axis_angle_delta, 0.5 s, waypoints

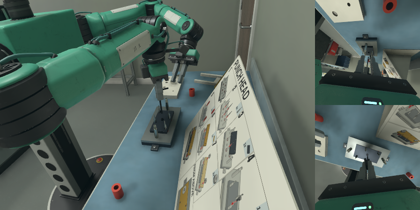R 530 -53 134, 0 0 -100, 48 -88 0, 4. L 560 94 121, -23 -68 -69, 95 -31 -1, 18. Base. Camera 708 -582 454, -29 79 -54, 96 26 -13

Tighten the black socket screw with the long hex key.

right position: -0.1 0.1 -0.7; rotation: -0.07 -0.65 -0.76 0.5; gripper: 0.0
left position: 0.0 0.0 0.0; rotation: 0.76 -0.64 -0.12 0.1
base: 0.0 0.0 0.0
